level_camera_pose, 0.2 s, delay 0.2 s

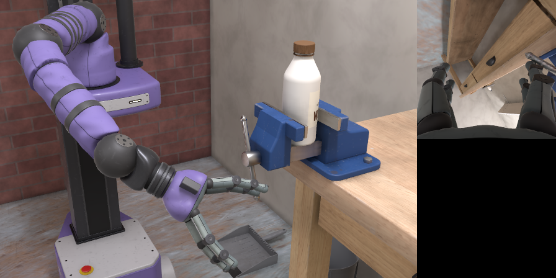R 54 484 698, 86 49 -13, 41 -51 76, 126, tips 18 -74 147, 18 78 145, -18 74 147, -18 -74 147. Camera 1331, 0 41 91, 100 1 0
R514621424586549487541449576126t500500500i500500500m500500500r500500500

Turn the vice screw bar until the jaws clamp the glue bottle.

R500610423586549488540449576126i500498501
